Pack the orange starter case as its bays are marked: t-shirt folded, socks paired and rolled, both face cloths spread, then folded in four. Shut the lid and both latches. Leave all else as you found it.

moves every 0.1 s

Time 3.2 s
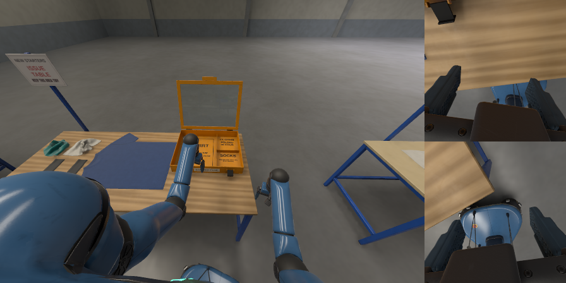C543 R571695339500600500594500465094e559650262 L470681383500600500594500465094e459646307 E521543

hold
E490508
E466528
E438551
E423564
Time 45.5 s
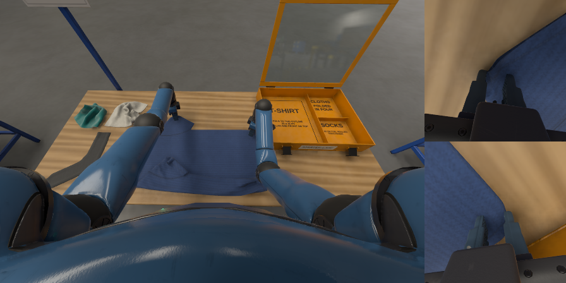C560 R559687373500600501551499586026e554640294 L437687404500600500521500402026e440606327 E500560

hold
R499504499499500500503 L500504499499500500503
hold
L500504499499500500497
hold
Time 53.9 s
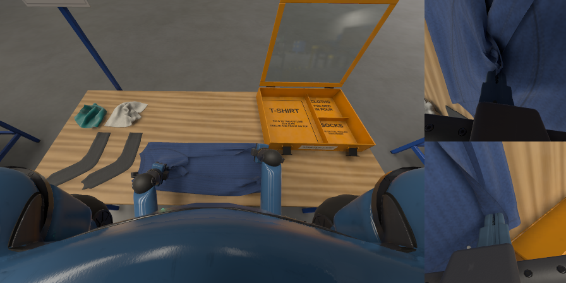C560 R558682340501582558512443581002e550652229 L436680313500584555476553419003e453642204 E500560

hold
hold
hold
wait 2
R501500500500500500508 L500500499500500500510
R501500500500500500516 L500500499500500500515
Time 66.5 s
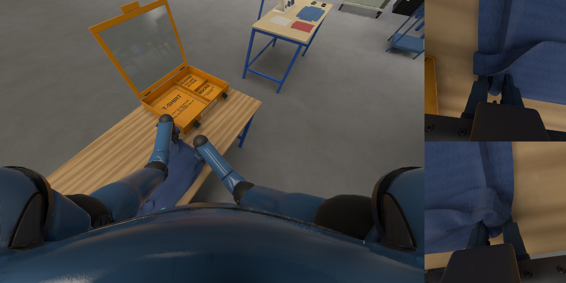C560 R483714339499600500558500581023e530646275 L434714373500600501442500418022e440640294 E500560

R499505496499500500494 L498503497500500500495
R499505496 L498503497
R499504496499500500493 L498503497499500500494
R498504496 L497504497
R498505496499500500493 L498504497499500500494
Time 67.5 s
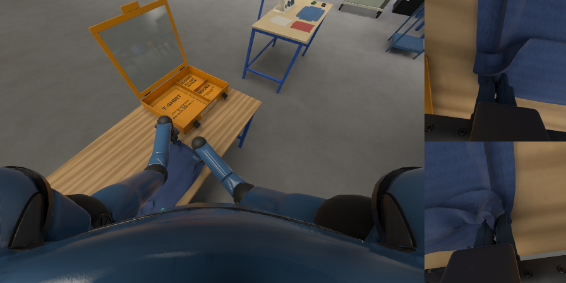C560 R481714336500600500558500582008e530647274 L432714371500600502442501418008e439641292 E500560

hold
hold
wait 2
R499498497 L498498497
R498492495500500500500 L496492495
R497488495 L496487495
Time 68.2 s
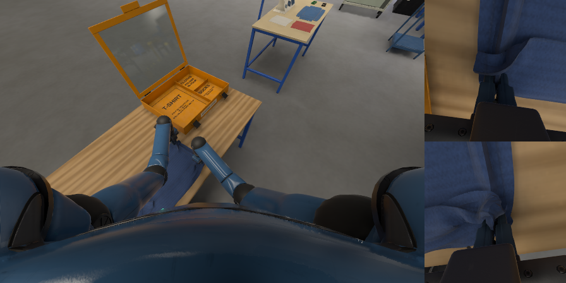C560 R481713335500600500558500582008e530647272 L432713370500600501442501418008e439642290 E500560

R496485495501500500500 L496484495
R496484494502500501500 L496483494501500500500
R496483493502500501500 L496483493
R496483493502500500500 L496483493502500500500
R495483494502500500500 L495483494
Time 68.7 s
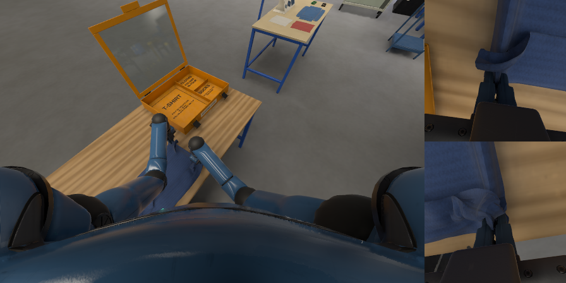C560 R478703332499600504558498582008e531648269 L430703366500600503442503418008e439645285 E500560

R495482493502500500500 L494483493502500500500
R495481492503500501500 L494481492503499501500
R494481491504499501500 L494480491503499501500
R493480489504499501500 L493479490504500500500
R493479489505500501500 L493480489505500500500
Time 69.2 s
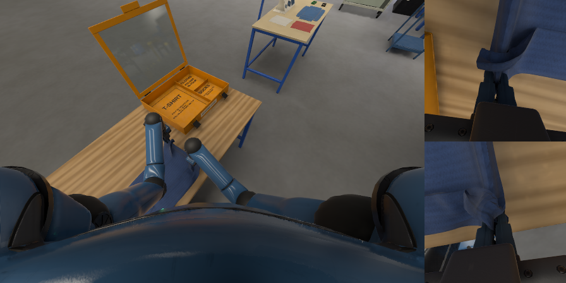C560 R475693327498599510557493582008e532649266 L426693361499600509443507418008e439648278 E500560

R492479489505500502500 L492479489506499500500
R491478489506499502500 L492478489506499500500
R492478488507499502500 L491478488507499501500
R491477487507500502500 L490477487507500501500
R491478487506500502500 L491478487507500501500
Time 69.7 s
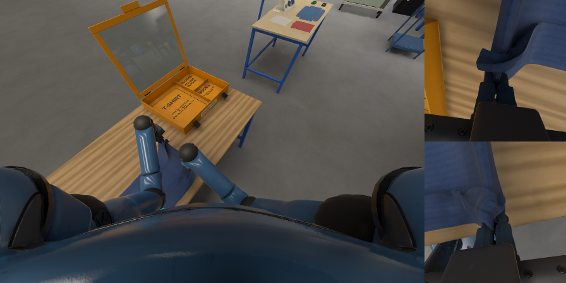C560 R471680321494597522557485581008e533650261 L422680355498598522443517419008e439650269 E500560

R495486492504500501500 L495486493
hold
R500500501 L500500501
hold
hold
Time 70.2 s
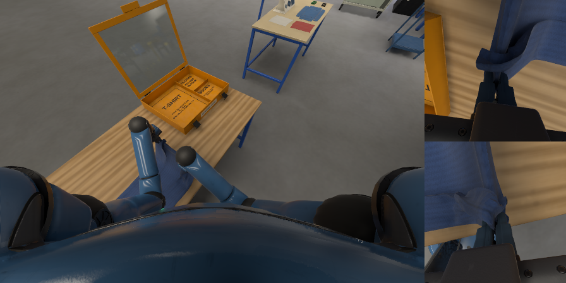C560 R469677319493596525557483580008e533650260 L420677353497597525443519420008e439651267 E500560

hold
L500500499501500500500
L500500499
hold
hold
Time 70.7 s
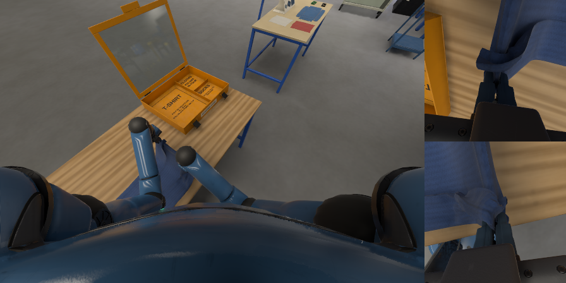C560 R469677319493596525557483580008e533650260 L420677353497597526443520420008e439651266 E500560

hold
hold
L500499499
hold
hold
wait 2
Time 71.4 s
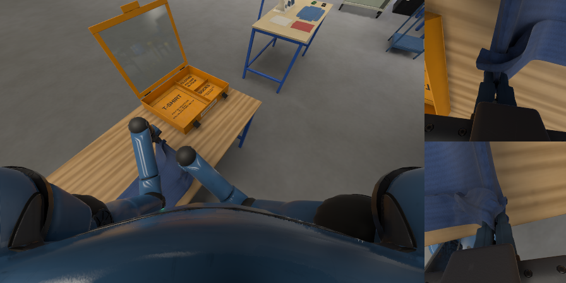C560 R469677319493597525557483580008e533650260 L420677353497597526443520420008e439651266 E500560

B499501500
B495504500
B489508500
B484511500
B479515500
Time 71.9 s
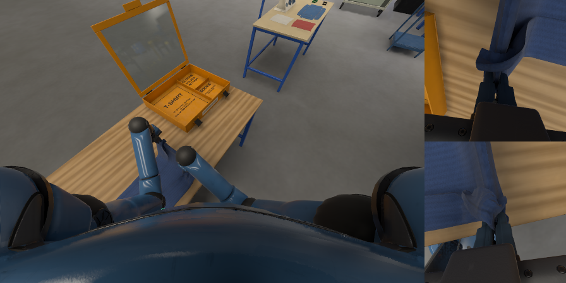C560 R469677318493597525557484580008e533650260 L420677353497597525443520420008e439651267 E500560

B474518500
B470521500
B467523500
B464526500
B462528500
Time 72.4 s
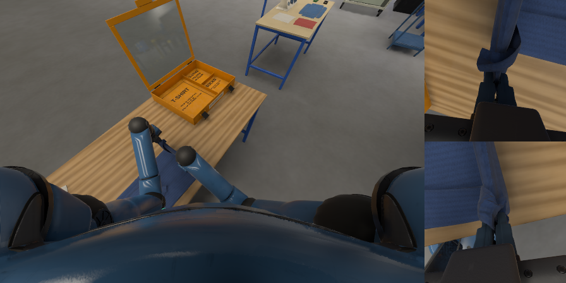C560 R469677319493597525557483580008e534650262 L420677353497597526443520420008e440651268 E500560

B459529500
B457530500
B456531500
B457532500
B457531500
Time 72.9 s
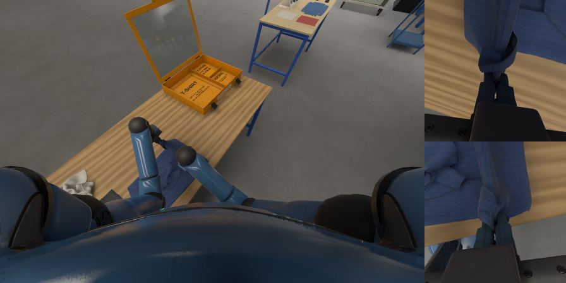C560 R469677319493596525557483580008e533650260 L420677353497597526443520420008e439651267 E500560

B458530500
B460529500
B462527500
B464525500
B468523500
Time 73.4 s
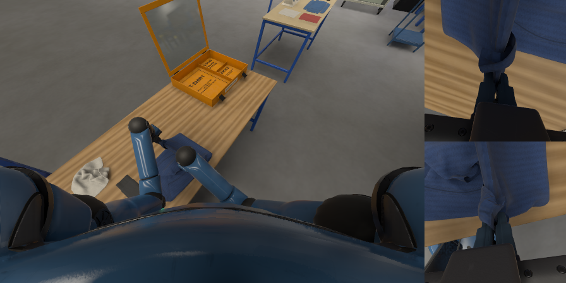C560 R469677319493596525557483580008e535650262 L420677353498597526443520420008e441651268 E500560

B472520499
B476517500
B480514500
B486510500
B491506500
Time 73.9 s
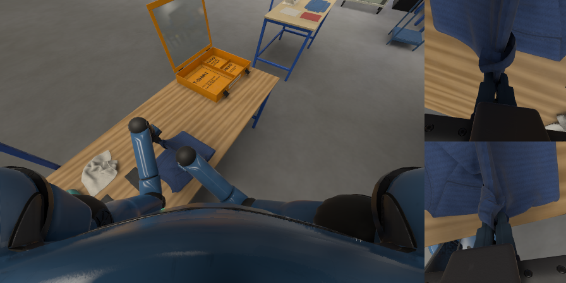C560 R469677319493596525557483580008e534651261 L420677353498597526443520420008e440651267 E500560

R501500501 B496503500
hold
hold
hold
hold
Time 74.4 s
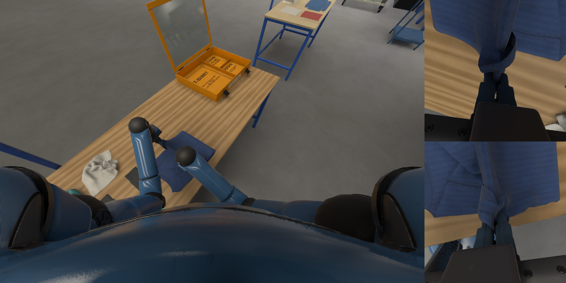C560 R469677318493597525557483580008e533650259 L420677353497597526443520420008e439651266 E500560

hold
hold
hold
hold
R497508495495500501500 L497508495498500499500
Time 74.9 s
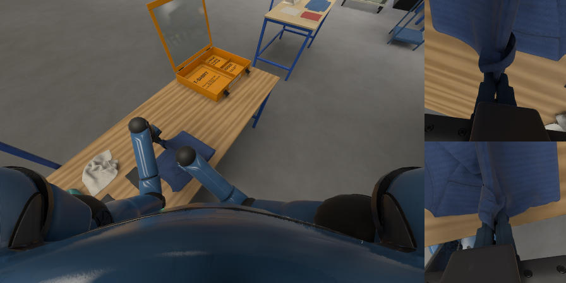C560 R469677318493597524557484581008e533650260 L420677353498597525443520420008e439651266 E500560

R493516489491500501500 L494516489496501497500
R492519487490500501500 L492519487496501497500
R492519488491501502500 L492519488497501497500
R492519488492501501500 L493519488497501497500
R492519488492500500500 L493519488497500497500
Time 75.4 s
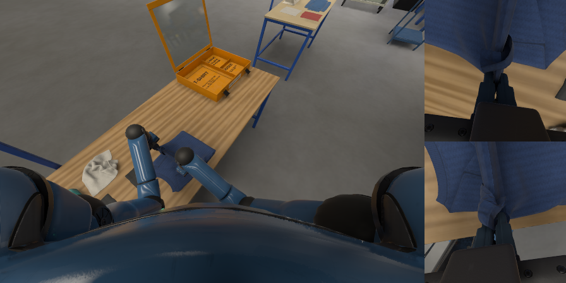C560 R465687312491599509558498581008e532650261 L416687347503598519443518420008e439652263 E500560

R492518489493499501500 L493519489498500498500
R492518489494499501500 L492519489499501498500
R492519488494500500500 L492519488499501498500
R492518489494500499500 L492519488499500498500
R492518489495500499500 L493518489500500497500
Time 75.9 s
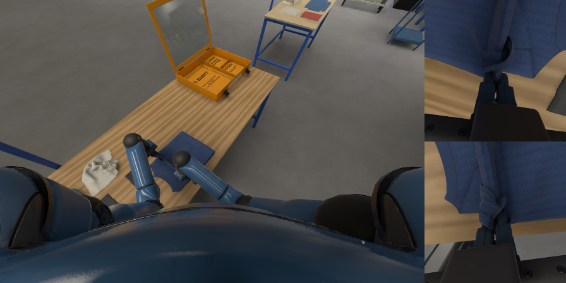C560 R460699306492600496557508582008e530649262 L412699340508598516443518420008e439652258 E500560

R492519489496500500500 L492519489500500497500
R492519490496500500500 L492519489500500498500
R492517491496500499500 L493517490501501498500
R495510494 L496510494
L499503498
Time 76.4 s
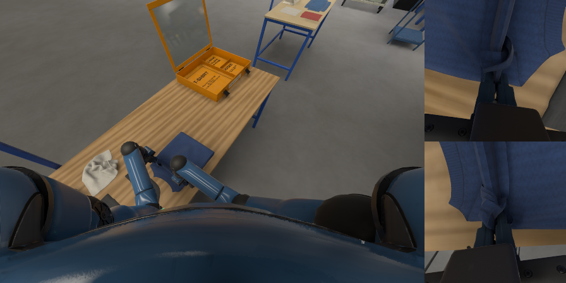C560 R457707301493599490557512581008e527649263 L409707335512598517443521420008e439653255 E500560

hold
hold
R501500500500500500508 L500500500500499500508
R500500499500499500516 L500500499500499500516
hold
R499500498499500500516 L499500498499500500518
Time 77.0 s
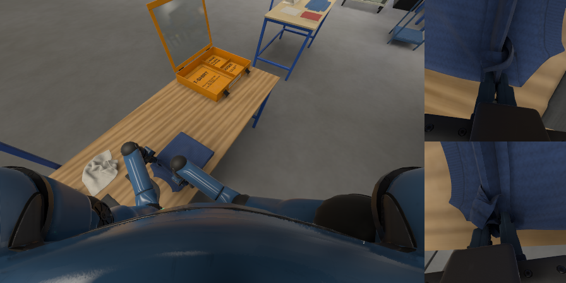C560 R457707301493599490557512581024e527649263 L409707335512598517444521420013e439653255 E500560

R497500495498500502500 L496500495498500501500
R494500491496500503500 L493499491497500502500
R491500486493500505500 L491499486495500504500
R488499483491500506500 L489499483494500505500
R490498485492500506500 L490499485494500505500
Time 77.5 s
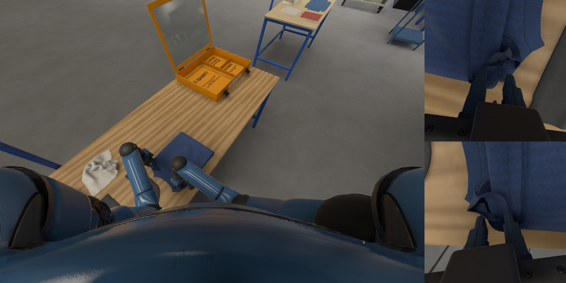C560 R453707295486597480556524580026e527649263 L404707329507599510443512419026e440653254 E500560

R492497490494500505505 L492497489494500504505
R497494495497501503500 L496493495494500504500
R501490500501501503509 L500489500495500504509
R503483504504501504500 L502482502497500505500
R505476507506502505505 L502474503498500506514
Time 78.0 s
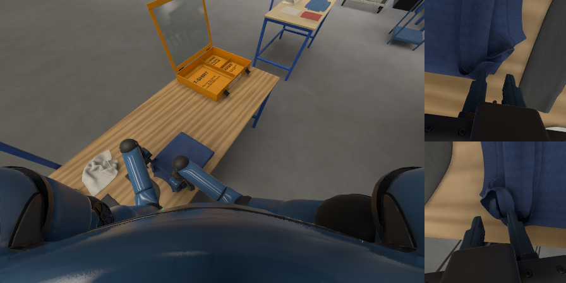C560 R451702293479595478554530578035e530649261 L403702327498600501443500418026e439653255 E500560

R507471510508503505500 L504468506499500506500
R509471511510503504500 L506468508499500505500
R506481507 L504480506
R501494503502501501500 L501493502
R499500501 L500500500500500500500
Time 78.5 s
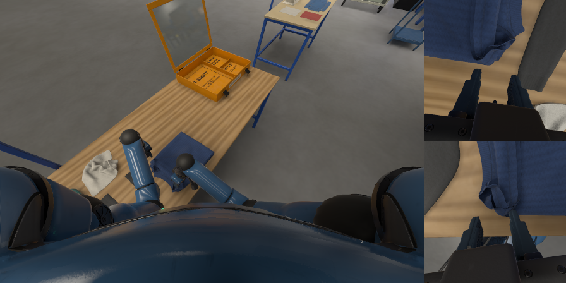C560 R454691298472595490556524579040e534651258 L404689330491600499443494418040e438652259 E500560

hold
hold
hold
R509499511502499497506 L510499512501500499506
R517498523504499494510 L519499525501501498511
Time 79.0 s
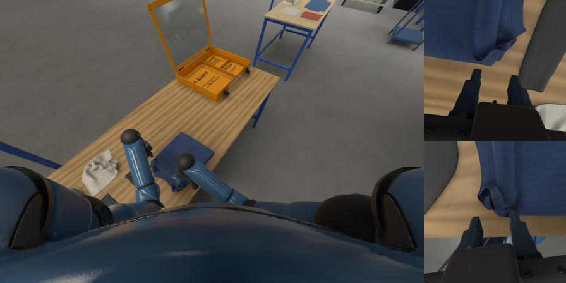C560 R455691298473596491556524580040e534651259 L405690330491600500443495418040e439652260 E500560

R520497528504500493500 L522500530501501498500
R519498528504500493515 L522500529501500498515
R519499526504500494500 L522500528
R519499524503500494503 L521499527501500498503
R519499524503499495500 L521499525
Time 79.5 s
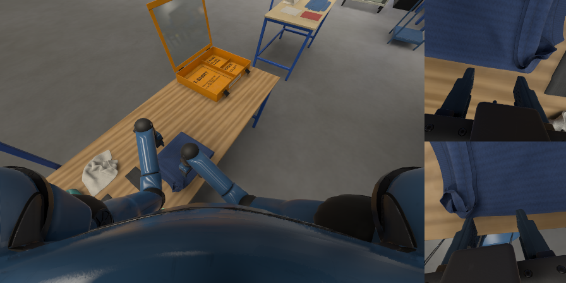C560 R466690314485599498558510581058e533650263 L418690347495600501442498418058e438650271 E500560

R518499525503499495500 L520499525501500498500
R518499525502500495500 L519500525
R517500524501500496504 L518500525500500499504
R517501523501500497500 L518501525500500499500
R517503523501500497500 L518502524500500499500
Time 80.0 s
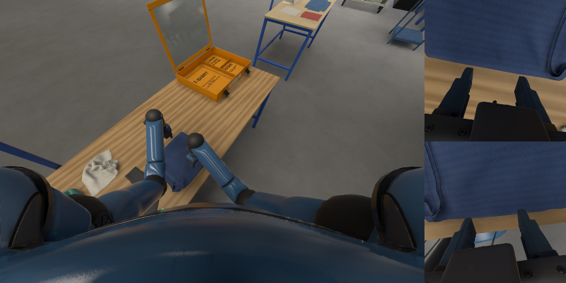C560 R476690327493600501557503582062e532649268 L429690361497600501442500418062e440646282 E500560

R517505523500500497500 L518504523500500499500
R517507523500500498500 L517507522500500499500
R516509522500500498500 L517510522500500499500
R516511522500500498503 L517512522500500499503
R516513522500500498500 L515513522500500499500
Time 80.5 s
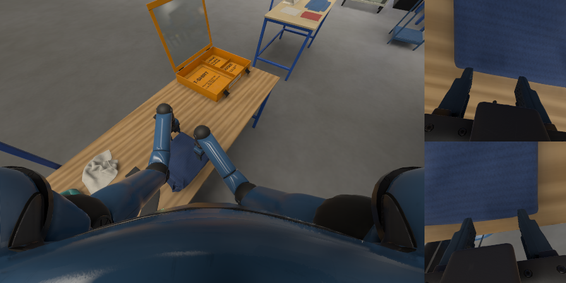C560 R485694340497600501557501582062e532647275 L438695374499600501442500418062e442640294 E500560

R516515521500500498500 L515514521
R515516521500500498500 L515515520500500499500
R514515519 L513514518
R508509511 L508508511
L503502503
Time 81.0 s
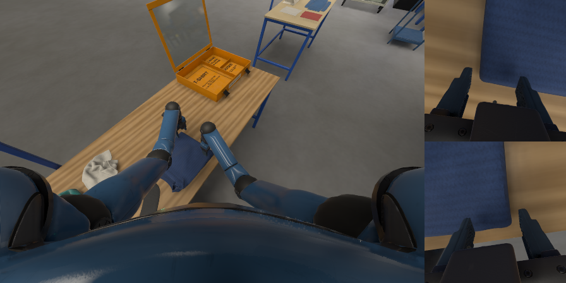C560 R492702350500600500557500582065e532644280 L445702383500600500442500418065e444633304 E500560

R500499499
hold
hold
hold
hold
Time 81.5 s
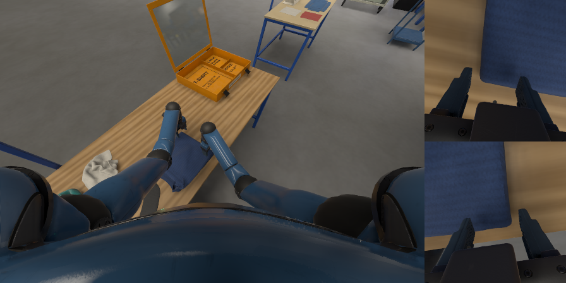C560 R492702350500600500557500582065e532645281 L445702383500600500442500418065e444633304 E500560

hold
hold
L500500501
hold
R500500500
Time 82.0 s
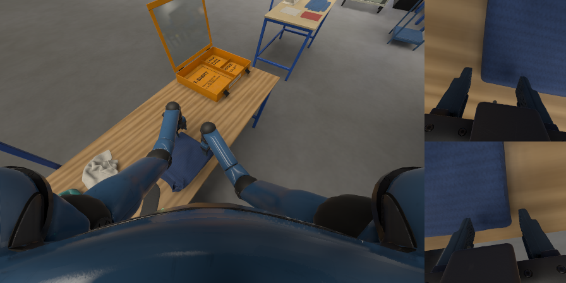C560 R492702350500600500557500582065e532645280 L445702384500600500442500418065e444633304 E500560

hold
hold
R501504501498500501496 L500504501498500501496
R502509501497500502491 L500508501497500502491
R502511502497500502500 L501510502497500502500
R502510502497500502487 L501511503497500502487
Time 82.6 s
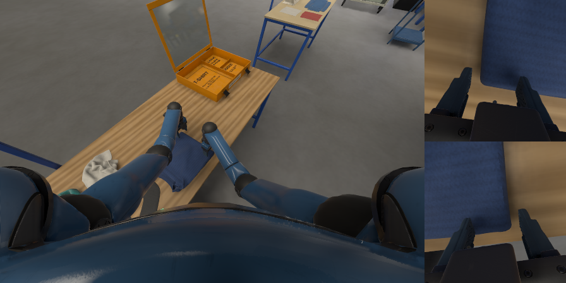C560 R493706351498600497557504582058e532644282 L445705384498600497442496418064e445629308 E500560

R502510502497500502500 L501511503497500503500
R502510501497501502495 L501510502497500503495
R502510501496501502500 L500509502497500502500
R502509501497500502500 L500507501497500501500
R501505501
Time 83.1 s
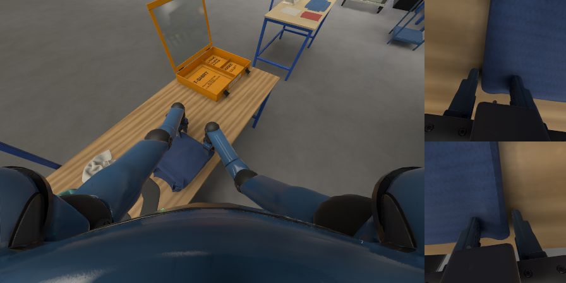C560 R494711351494599490558511581047e532642286 L445711386494599491443489419047e446616320 E500560

R501502500499500501500
hold
hold
hold
hold
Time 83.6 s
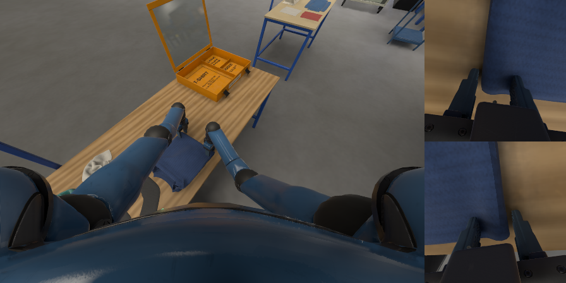C560 R494712352493599489557513581047e533642286 L446711386494599490443489419047e447616320 E500560

L500501500
R500501500
R500503500 L500501500
R500504500 L500502499
R500504499 L500501500
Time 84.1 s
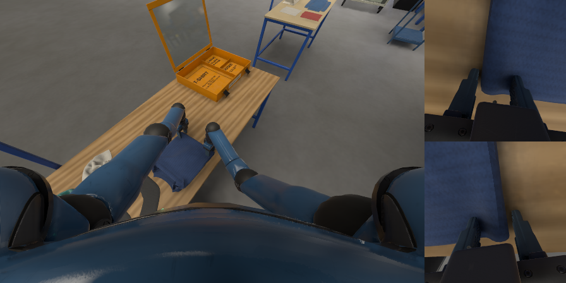C560 R494713352493599490557513581047e532642286 L446712385494599490443489419047e447614322 E500560

R500504499 L500501500
R500504499 L500501500
L500502499
R500502499
hold
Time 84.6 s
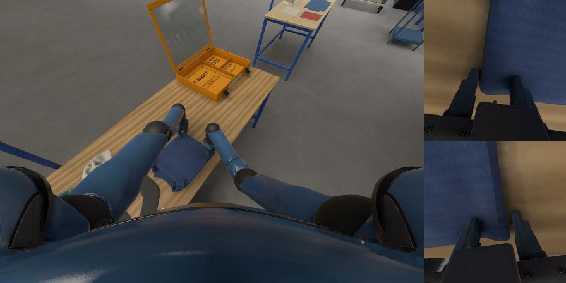C560 R494714352493599489557513581047e532642287 L445712385494599490443489419047e447612323 E500560

R500503499
L500500500
hold
Le501494504
hold
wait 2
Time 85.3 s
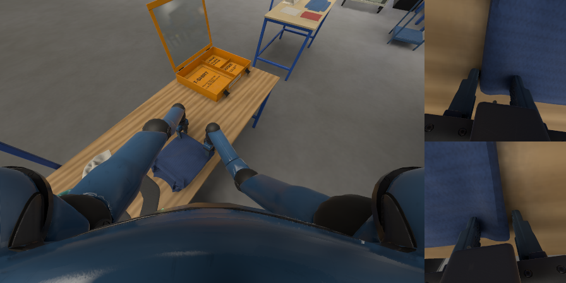C560 R494714352493599489557513581047e532642287 L445712385494599490443489419047e447610324 E500560

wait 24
R500502499 L500501501
Le500499502
Le501491507
hold
Le501492505
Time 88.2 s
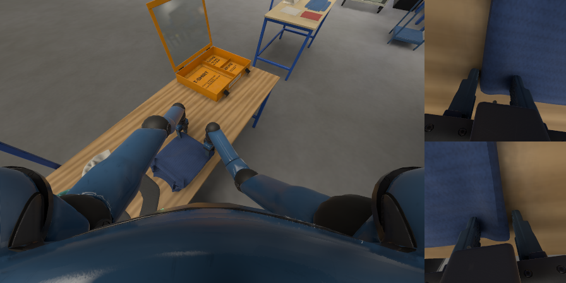C560 R494713352493599489557513581047e532642287 L445711386494599490443489419047e447607326 E500560

hold
hold
Le500495503
hold
hold
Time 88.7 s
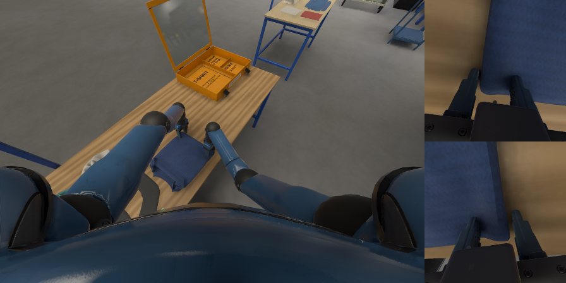C560 R494712352493599489557513581047e532642287 L445711385494599490443489419047e447604328 E500560

hold
Le500501501
hold
L500500501
hold
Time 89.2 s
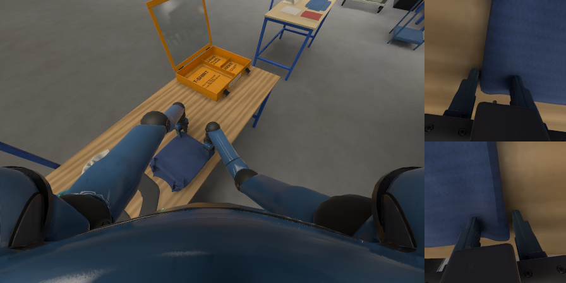C560 R494712352493599489557513581047e532642286 L445710386494599490443489419047e447604328 E500560

hold
hold
R500503499 L500501500
L499503500
R500503499
R500504499 L500502500
